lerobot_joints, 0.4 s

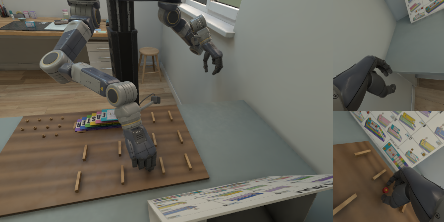R joints 28 67 -74 57 48 -55 24, 688 -174 827, 0 0 -100, 99 12 0, 17, tips 15 25 125, 15 70 126, 6 44 75, -10 40 66, -21 39 60. L joints 85 53 -76 136 34 -97 46, 391 308 945, 10 3 -99, -93 -34 -11, 30, tips 15 -24 125, 24 -69 125, 6 -69 126, -10 -40 66, -21 -39 60. Torso joints 526. Base. Camera 1000 -305 1311, -67 41 -62, 47 88 8
{"right_j1.pos": 27.6, "right_j2.pos": 67.1, "right_j3.pos": -74.0, "right_j4.pos": 57.4, "right_j5.pos": 48.3, "right_j6.pos": -55.4, "right_j7.pos": 24.1, "right_grip.pos": 17, "right_thumb_x.pos": 15.2, "right_thumb_y.pos": 25.4, "right_thumb_z.pos": 124.6, "right_index_x.pos": 15.2, "right_index_y.pos": 70.4, "right_index_z.pos": 126.0, "right_middle_x.pos": 6.1, "right_middle_y.pos": 43.5, "right_middle_z.pos": 74.6, "right_ring_x.pos": -9.7, "right_ring_y.pos": 40.3, "right_ring_z.pos": 66.3, "right_little_x.pos": -21.1, "right_little_y.pos": 39.2, "right_little_z.pos": 59.7, "left_j1.pos": 85.0, "left_j2.pos": 53.1, "left_j3.pos": -75.6, "left_j4.pos": 135.9, "left_j5.pos": 34.0, "left_j6.pos": -97.3, "left_j7.pos": 46.0, "left_grip.pos": 31, "left_thumb_x.pos": 15.2, "left_thumb_y.pos": -23.9, "left_thumb_z.pos": 124.6, "left_index_x.pos": 23.6, "left_index_y.pos": -69.3, "left_index_z.pos": 125.3, "left_middle_x.pos": 6.0, "left_middle_y.pos": -68.8, "left_middle_z.pos": 125.7, "left_ring_x.pos": -9.7, "left_ring_y.pos": -40.2, "left_ring_z.pos": 66.1, "left_little_x.pos": -21.5, "left_little_y.pos": -39.3, "left_little_z.pos": 59.7, "t1.pos": 526.1, "forward.pos": 0.0, "left.pos": 0.0, "turn_left.pos": 0.0}

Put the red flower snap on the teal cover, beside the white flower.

{"right_j1.pos": 27.5, "right_j2.pos": 67.1, "right_j3.pos": -74.0, "right_j4.pos": 57.4, "right_j5.pos": 48.3, "right_j6.pos": -55.5, "right_j7.pos": 24.1, "right_grip.pos": 6, "right_thumb_x.pos": 14.4, "right_thumb_y.pos": 33.3, "right_thumb_z.pos": 124.6, "right_index_x.pos": 15.1, "right_index_y.pos": 62.7, "right_index_z.pos": 126.3, "right_middle_x.pos": 6.1, "right_middle_y.pos": 43.5, "right_middle_z.pos": 74.7, "right_ring_x.pos": -9.7, "right_ring_y.pos": 40.5, "right_ring_z.pos": 66.3, "right_little_x.pos": -20.9, "right_little_y.pos": 39.1, "right_little_z.pos": 59.8, "left_j1.pos": 85.0, "left_j2.pos": 53.1, "left_j3.pos": -75.6, "left_j4.pos": 135.9, "left_j5.pos": 34.0, "left_j6.pos": -97.2, "left_j7.pos": 46.0, "left_grip.pos": 31, "left_thumb_x.pos": 15.1, "left_thumb_y.pos": -24.1, "left_thumb_z.pos": 124.5, "left_index_x.pos": 23.6, "left_index_y.pos": -69.0, "left_index_z.pos": 125.0, "left_middle_x.pos": 5.9, "left_middle_y.pos": -68.5, "left_middle_z.pos": 125.7, "left_ring_x.pos": -9.7, "left_ring_y.pos": -40.3, "left_ring_z.pos": 65.6, "left_little_x.pos": -21.3, "left_little_y.pos": -39.0, "left_little_z.pos": 59.6, "t1.pos": 526.1, "forward.pos": 0.0, "left.pos": 0.1, "turn_left.pos": 0.0}
